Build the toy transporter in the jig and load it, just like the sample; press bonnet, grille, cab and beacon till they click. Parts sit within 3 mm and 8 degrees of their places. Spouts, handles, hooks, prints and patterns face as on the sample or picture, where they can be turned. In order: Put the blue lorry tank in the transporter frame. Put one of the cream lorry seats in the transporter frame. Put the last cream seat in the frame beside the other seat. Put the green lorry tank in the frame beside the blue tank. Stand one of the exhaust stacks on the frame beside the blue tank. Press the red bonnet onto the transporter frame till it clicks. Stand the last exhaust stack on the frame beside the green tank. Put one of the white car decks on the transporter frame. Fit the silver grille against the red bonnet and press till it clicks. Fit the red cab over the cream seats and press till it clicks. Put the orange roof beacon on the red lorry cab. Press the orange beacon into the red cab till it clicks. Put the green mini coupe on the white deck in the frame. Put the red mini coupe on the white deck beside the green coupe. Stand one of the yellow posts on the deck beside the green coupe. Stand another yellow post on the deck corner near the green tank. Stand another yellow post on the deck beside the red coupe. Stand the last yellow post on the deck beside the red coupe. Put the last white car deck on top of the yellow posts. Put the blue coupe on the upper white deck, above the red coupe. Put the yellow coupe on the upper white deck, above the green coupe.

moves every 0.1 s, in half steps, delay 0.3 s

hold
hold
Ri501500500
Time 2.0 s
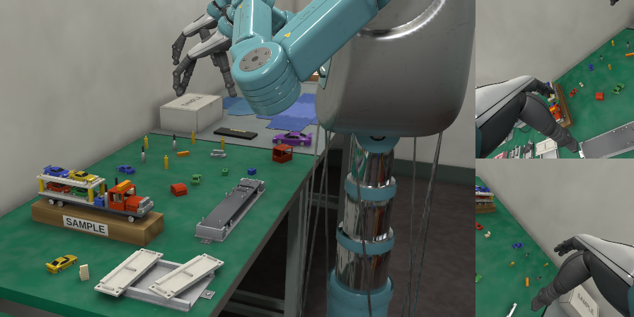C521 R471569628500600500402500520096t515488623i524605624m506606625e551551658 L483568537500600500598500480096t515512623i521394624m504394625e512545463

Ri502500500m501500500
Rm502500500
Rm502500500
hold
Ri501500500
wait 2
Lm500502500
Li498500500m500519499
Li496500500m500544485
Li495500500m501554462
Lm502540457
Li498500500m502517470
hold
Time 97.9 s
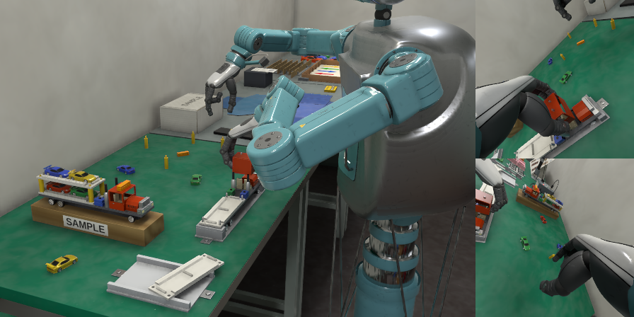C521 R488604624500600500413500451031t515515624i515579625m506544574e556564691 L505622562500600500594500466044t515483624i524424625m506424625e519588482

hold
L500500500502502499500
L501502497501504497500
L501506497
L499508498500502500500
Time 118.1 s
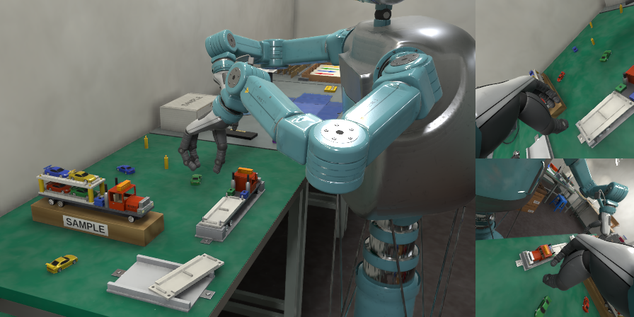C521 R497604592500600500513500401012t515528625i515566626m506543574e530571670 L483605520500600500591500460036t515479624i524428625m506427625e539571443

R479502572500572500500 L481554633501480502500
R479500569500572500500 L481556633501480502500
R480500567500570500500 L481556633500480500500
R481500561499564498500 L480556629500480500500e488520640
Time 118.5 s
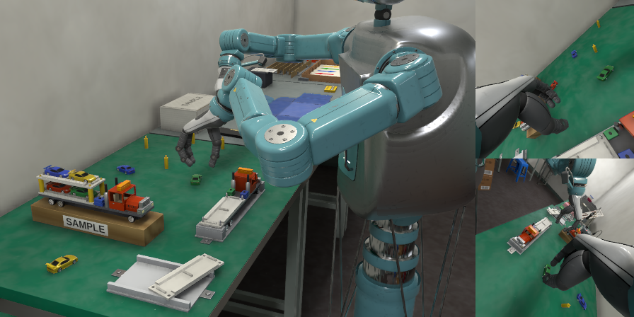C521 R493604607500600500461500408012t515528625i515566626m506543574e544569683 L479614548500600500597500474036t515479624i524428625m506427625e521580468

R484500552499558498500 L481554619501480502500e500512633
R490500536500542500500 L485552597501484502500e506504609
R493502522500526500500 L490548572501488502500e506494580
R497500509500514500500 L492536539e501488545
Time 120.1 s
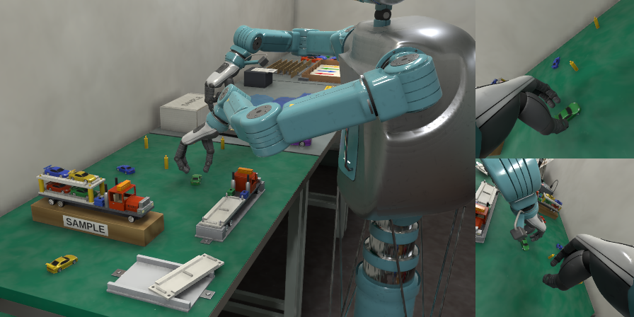C521 R488604625500600500413500451012t515528625i515566626m506543574e557565691 L473636589500600500600500496036t515479624i524428625m506427625e516584516

L499520503t500497500i500502500m500502500
L498512501500502500500t500494500i500504500m500505500
Li500504500
L500502500t500495500i500504500m500505500
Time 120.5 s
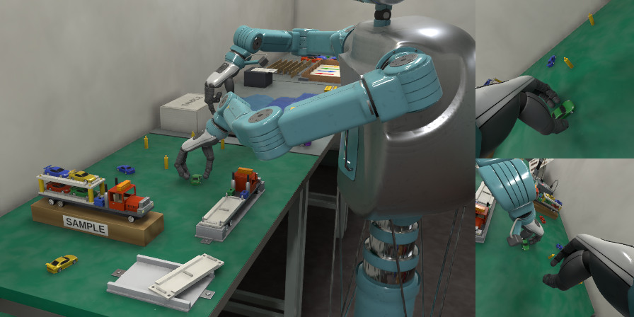C521 R488604625500600500413500451012t515528625i515566626m506543574e557565691 L472641590500600500600500494036t515479624i524428625m506428625e517587517

Lt500496500i500504500m500505500
Lt500496500i500504500m500505500
Lt499500500i501500500m501500500
Lt500494498i500501499m500501499
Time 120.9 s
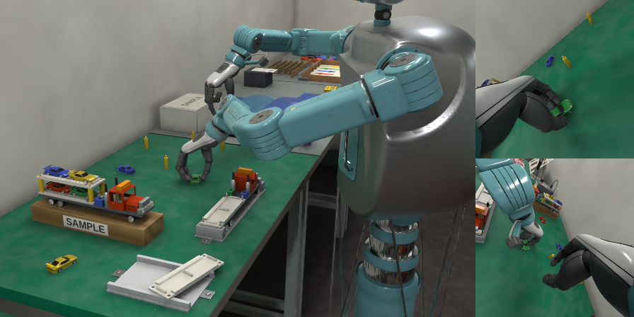C521 R488604625500600500413500451012t515528625i515566626m506543574e557565691 L472642590500600500600500493025t515473624i524433625m506433625e518587517

Lt501489497i499504499m500504498
Lt501486496i499506498m500506497
L499492498t501488497
L499478496m500506498
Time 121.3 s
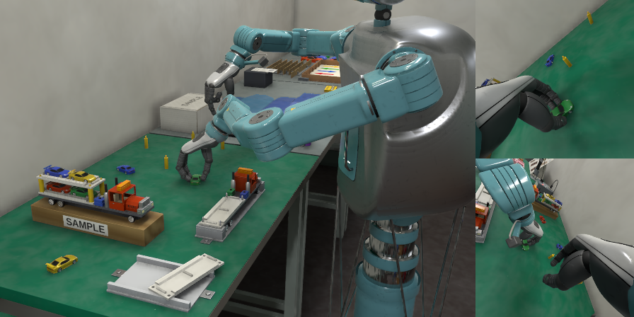C521 R488604625500600500413500451012t515528625i515566626m506543574e557565691 L472642590500600500600500493023t515472624i524434625m506434625e518587517

L502454482500502500500i499506499
L503430457500506500500e478468445
L509428427500510500500
L517446397499516498500
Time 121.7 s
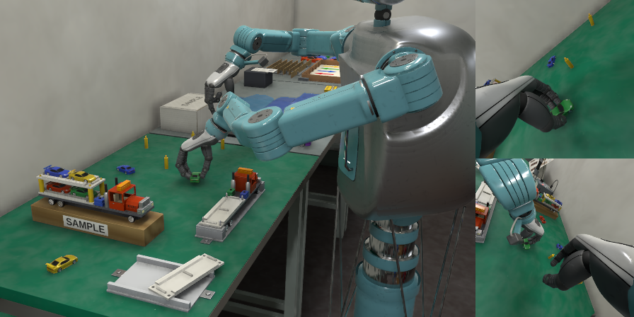C521 R488604625500600500413500451012t515528625i515566626m506543574e557565691 L472639589500600500600500493021t515471624i524434625m507434625e517586517

L530470379499518498500
L542486373500518500500e521494356
L557498377499518498500e535492358
L571502383499518498500e548492367
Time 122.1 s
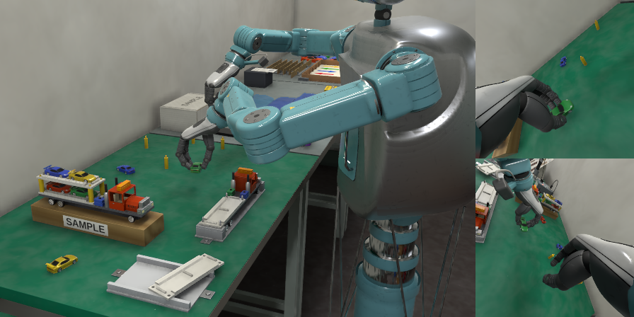C521 R488604625500600500413500451012t515528625i515566626m506543574e557565691 L475626572500600500599500484021t515471624i524434625m507434625e514582500

L573506401499518498500
L567514421501516497500
L549520448501510497500
L529526471499506498500
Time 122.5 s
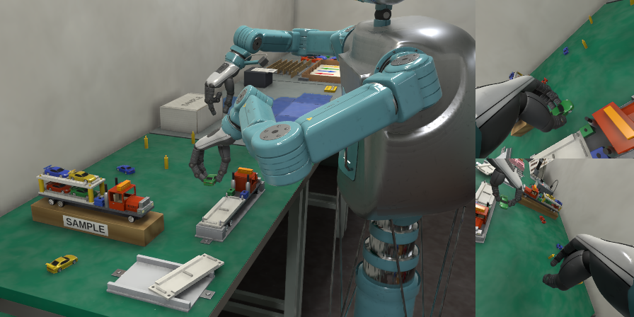C521 R488604625500600500413500451012t515528625i515566626m506543574e557565691 L487625547499600500596501472021t515471624i524434625m507434625e520580470

L514522488
L505514497
L500504500499500498500
hold
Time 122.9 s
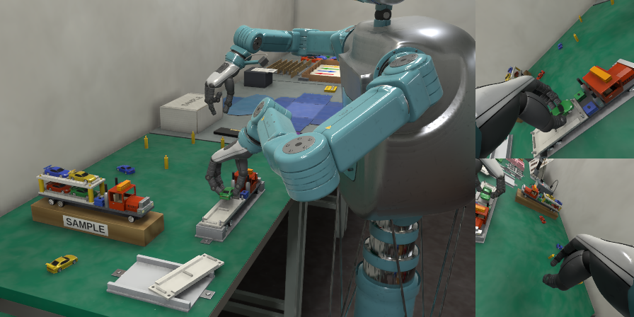C521 R488604625500600500413500451012t515528625i515566626m506543574e557565691 L496629538500600500594500465021t515471624i524434625m507434625e530581456

L500500500
hold
L501502497500504500500
L501504494498506501500
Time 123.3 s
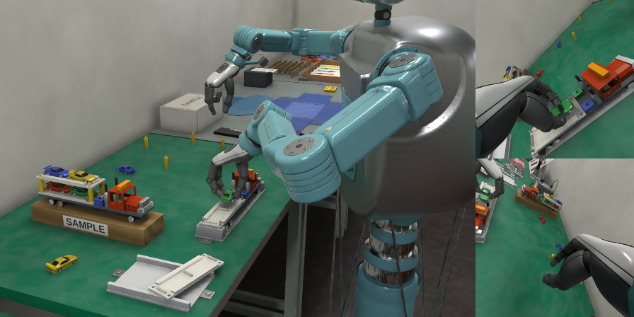C521 R488604625500600500413500451012t515528625i515566626m506543574e557565691 L496630538500600500594500465021t515471624i524434625m507434625e530582456

L499508496
L499510498
L500510500
L500510500
L500510500t502488497m499506498
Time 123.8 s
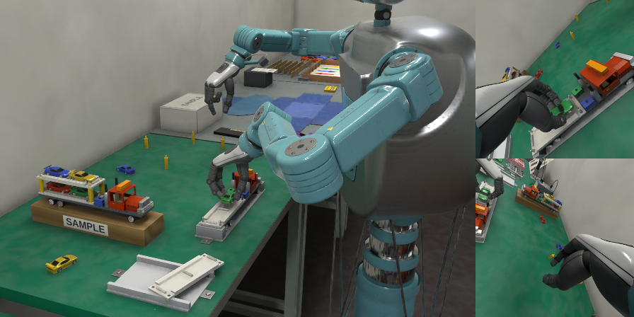C521 R488604625500600500413500451012t515528625i515566626m506543574e557565691 L496631537500600499593500463021t515471624i524434625m507434625e531582455

L500508500
L500506500
hold
L500506500500500500500
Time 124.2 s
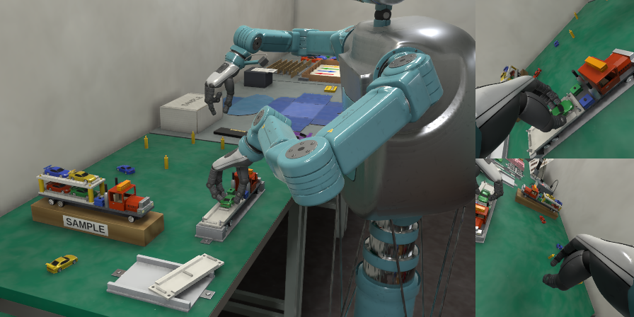C521 R488604625500600500413500451012t515528625i515566626m506543574e557565691 L496633537500600499593500463021t515471624i524434625m507435625e531583455

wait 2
L502504499t502489497
L501502497t501495499i500502499m500502499
L499500498t500501500i500499500m500499500
L500500500
L500498500t500502500i500499500m500499500
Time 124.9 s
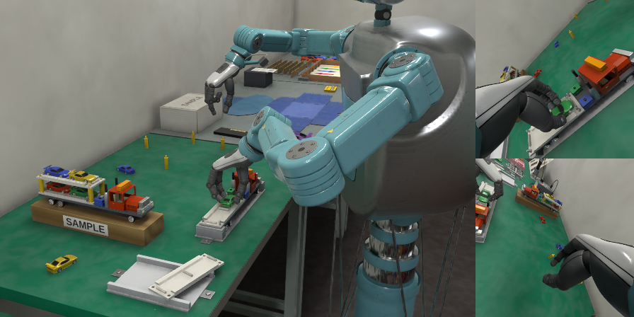C521 R488604625500600500413500451012t515528625i515566626m506543574e557565691 L496633537500600499593500463021t516471624i524434625m506435625e531583455

L500496500t500502500i500498500m500498500
L500486500t500502500i500498500m500498500
L500474500502500499500t500502500
L500458500t500502500m500499500e492474496
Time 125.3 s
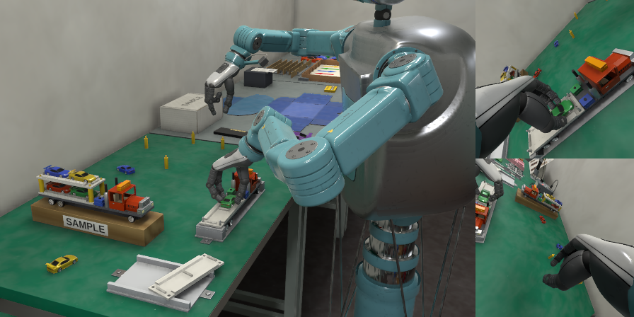C521 R488604625500600500413500451012t515528625i515566626m506543574e557565691 L496633537500600499593500463025t516473624i524432625m506433625e531583455

L502452499m500499500e491470497
L500466500
L500488500
hold
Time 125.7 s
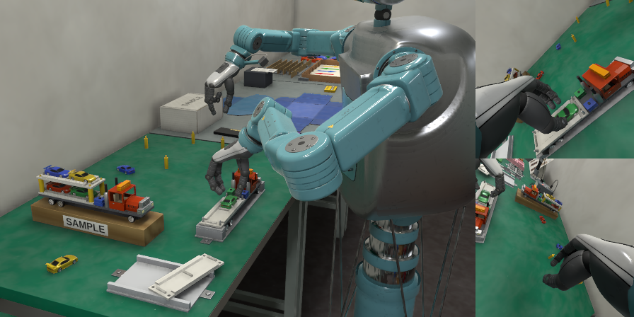C521 R488604625500600500413500451012t515528625i515566626m506543574e557565691 L496625537500600500593500463029t515475624i524431625m506431625e530578454

Li500499500
hold
B502502496
Lt500501500 B508507484
B516515467
B524521451
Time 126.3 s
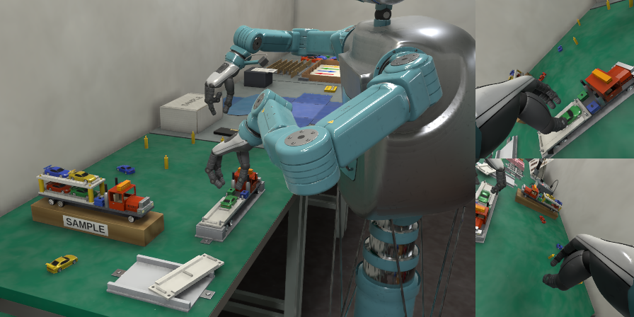C521 R488604625500600500413500451012t515528625i515566626m506543574e557565691 L496624537500600500593500463030t515476624i524430625m506430625e530577454

B530526441
B533528435
B534528434
B531526439
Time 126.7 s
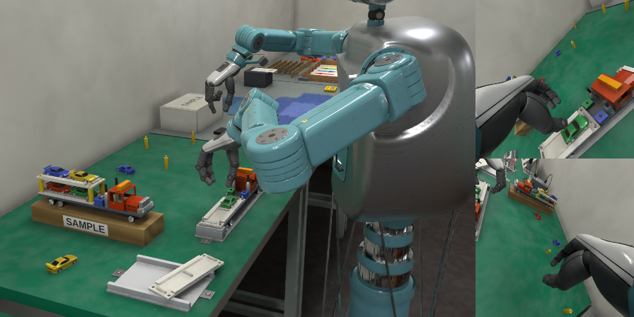C521 R488604630500600500409500459012t515528625i515566626m506543574e562565689 L488624541500600500589500454031t515476624i524430625m506430625e514577456

B526522449
B519516462
B510509478
hold
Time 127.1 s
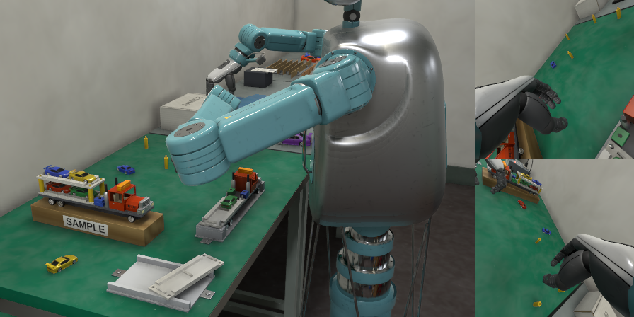C521 R488604641500600500402500480012t515528625i515566626m506543574e575565683 L470624554500600500577500436031t515476624i524430625m506430625e474577467

hold
hold
hold
hold
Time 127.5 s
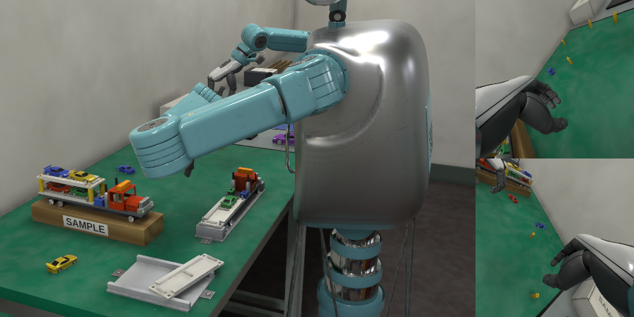C521 R489604644500600500401500485012t515528625i515566626m506543574e577565681 L466624559500600500573500432031t515476624i524430625m506430625e468577470

hold
R491500511500496500500 L489500498500494500500t500503500i500498500m500497500
R476504526500490500500 L475500495500486500500
R455516547500482500500 L451502492500474500500i500498500
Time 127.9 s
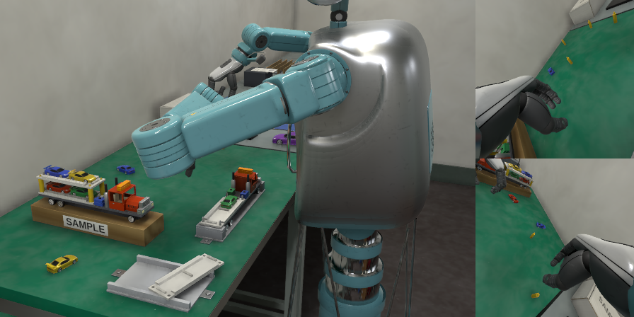C521 R489604644500600500401500485012t515528625i515566626m506543574e577565681 L466624559500600500574500432031t515476624i524430625m506430625e468577470

R436532570500474500500 L429506487501464502500
R423558586500470500500 L407512483501454502500
R417578592501468502500 L393520480500448500500
R426588581501472502500 L392526479500446500500e494504523
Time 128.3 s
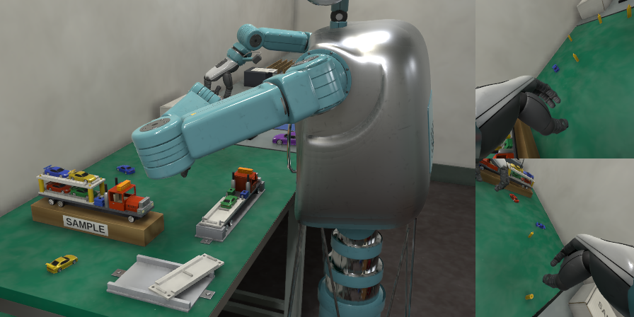C521 R484605649500600500402500478012t515528625i515566626m506543574e574566681 L461624558500600500580500440036t515479624i524428625m506428625e468578470

R441586563503478501500 L398530481498448501500
R465568538503486501500 L417530484499458503500
R485544517 L442528489501468502500
R497520507501498502500 L467520493501482502500
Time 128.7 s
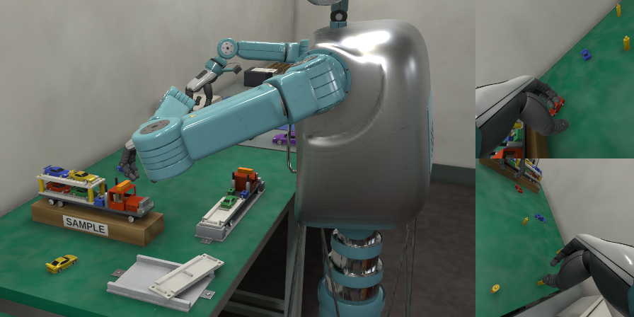C521 R467622668500600499410500456012t515528625i515566626m506543574e556575676 L437628553501600500597499476037t515479624i524427625m506427625e467579474

L486512497498492501500
L496506501
L500504500500500500500
R500500500
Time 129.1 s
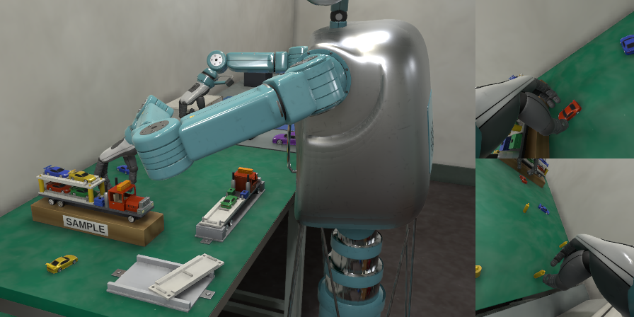C521 R464630672500600500412500452012t515528625i515566626m506543574e553577674 L427633551500600500600500495037t515479624i524427625m506427625e467581478

hold
hold
L499506503
L498514504500502500500
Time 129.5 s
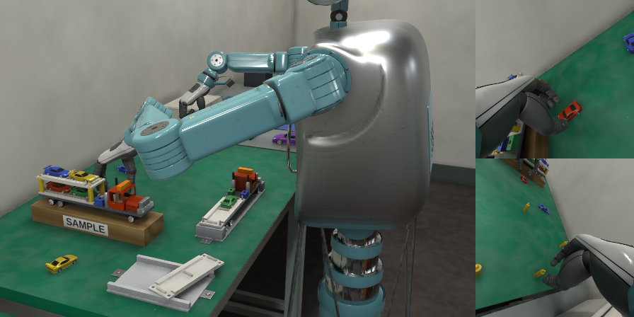C521 R464630672500600500412500452012t515528625i515566626m506543574e553577674 L426634551500600500600500496037t515479624i524427625m506427625e467582478

L499524506500504500500
L497528507500504500500
L497524507501504502500
L499518506t500497500i500503500m500502500
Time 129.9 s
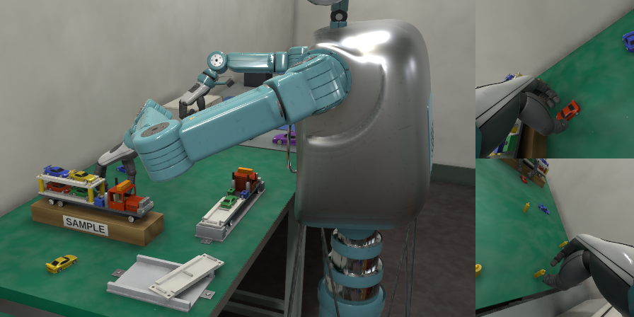C521 R464630672500600500412500452012t515528625i515566626m506543574e553577674 L426636552500600500600500495037t515479624i524427625m506427625e467582479

L501512502500502500500t500495500i500505500m500505500
Li500505500
Lt500496500i500505500m500505500
L498500501t500497500i500505500m500505500
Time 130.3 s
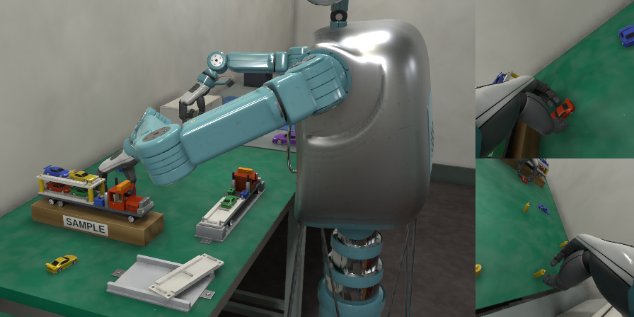C521 R464630672500600500412500452012t515528625i515566626m506543574e553577674 L426641553500600500600500493034t515478624i524429625m506428625e468584479

Lt500497500i500505500m500505500
Lt500501500i500501500m500505500
Lt500496499i500502499m500501499
Lt501490498i499504499m500502499
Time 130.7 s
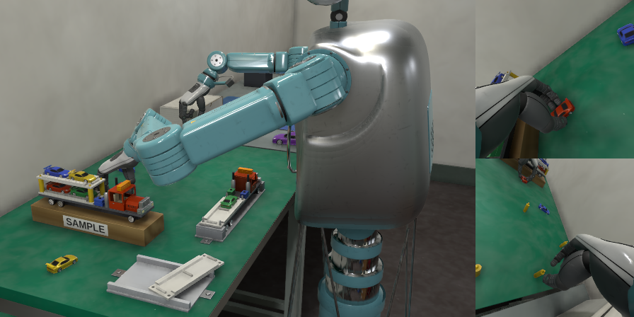C521 R464630672500600500412500452012t515528625i515566626m506543574e553577674 L425641553500600500600500493024t515474624i524435626m506435625e468585479

Lt501485497i499506499m500503498
L502492499t501487497i499506498m500505498
L502478499500502500500t501487497i499508498m500507498
L506456498500512500500e493472483
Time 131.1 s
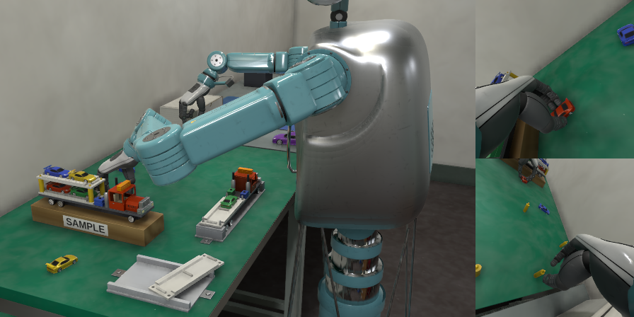C521 R464630672500600500412500452012t515528625i515566626m506543574e553577674 L425641553500600500600500493022t515473624i524436626m506435625e468585480

L514432493500526500500
L526426485500542500500
L540440480500560500500
L548464478499572498500
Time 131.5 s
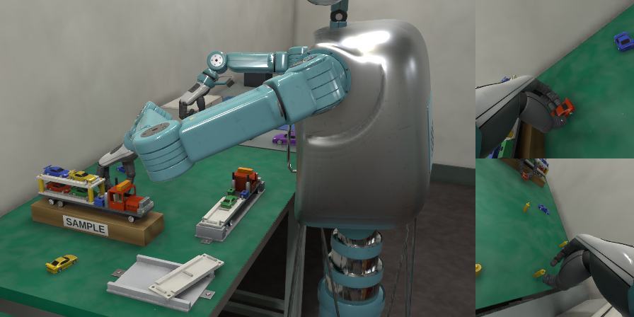C521 R464630672500600500412500452012t515528625i515566626m506543574e553577674 L426635552500600500599500487021t515473624i524436626m507436625e467582478

L548484475499576498500
L550496474502578499500
L553502474502578499500e528476441
L553502474500578500500e522474454
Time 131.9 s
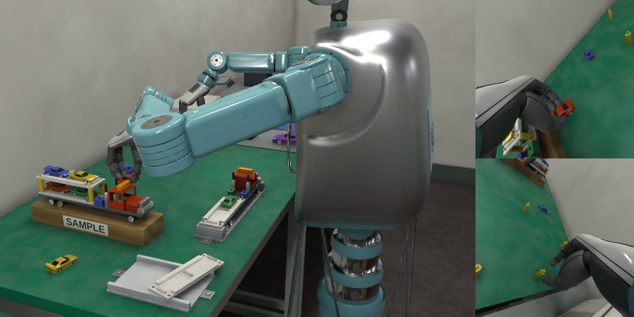C521 R464630672500600500412500452012t515528625i515566626m506543574e553577674 L436624548499600499580500440021t515473624i524437626m507436625e471573461

L551502475499578498500
L551500475499578498500
L550500474501576497500
L550502474501578497500
